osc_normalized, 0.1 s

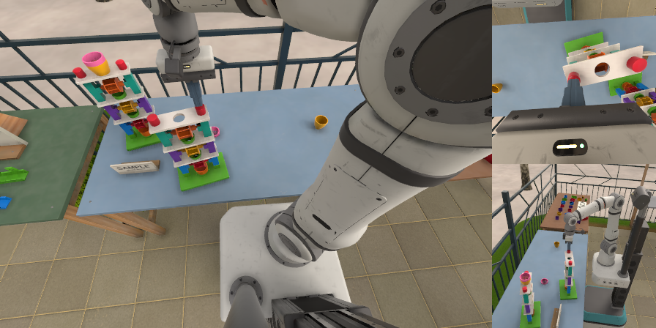R 371 240 369, 0 0 -100, -6 100 0, 0. Base. Camera -11 145 704, 49 -4 -87, -8 -100 0

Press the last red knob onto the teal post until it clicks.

[0.000, 0.000, -0.025, 0.000, 0.000, 0.000, 1.00, 0.000, 0.000, 0.000]
